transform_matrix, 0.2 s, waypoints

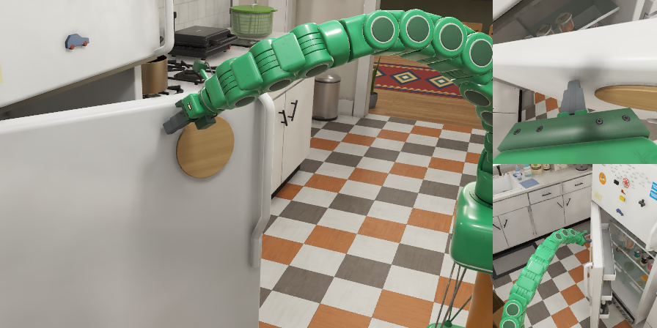R 810 477 1098, 80 -2 -60, -17 -96 -21, 0. Camera 155 1554 1531, 36 -85 -39, -92 -40 2
matrix: 0.572 -0.172 0.802 0.810 -0.268 -0.963 -0.015 0.477 0.775 -0.206 -0.597 1.098; gripper: 0.000

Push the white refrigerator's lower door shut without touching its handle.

matrix: 0.566 -0.116 0.816 0.849 -0.238 -0.971 0.027 0.449 0.789 -0.210 -0.577 1.097
